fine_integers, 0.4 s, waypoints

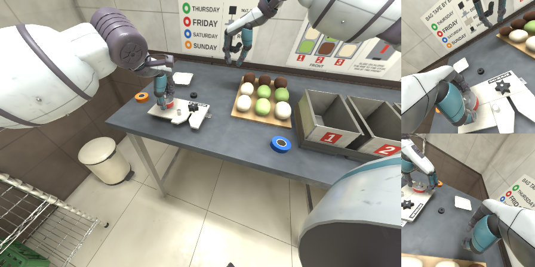R 670 -506 1002, -1 0 -100, 94 35 0, 7, tips 21 39 153, 24 78 155, 9 54 93. L 696 -203 919, 1 0 -100, -73 68 -1, 48, tips 22 -24 153, 30 -92 154, 6 -92 154. Base. Camera 244 -46 1226, 56 -39 -73, -57 -82 0
67002,-50598,100209,-17855,-25746,-1,713,2124,3856,15307,2364,7795,15475,858,5424,9334,69614,-20297,91860,-12561,28718,-115,4810,2163,-2363,15316,2991,-9240,15438,588,-9186,15407,0,0,0

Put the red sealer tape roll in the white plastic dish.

67005,-50599,100208,-17854,-25747,-2,725,2138,3855,15360,2363,7790,15410,804,5422,9325,69647,-20300,94145,-12560,28715,-124,3334,2249,-3426,15182,2967,-8501,15332,605,-8881,15320,30,-4,-2
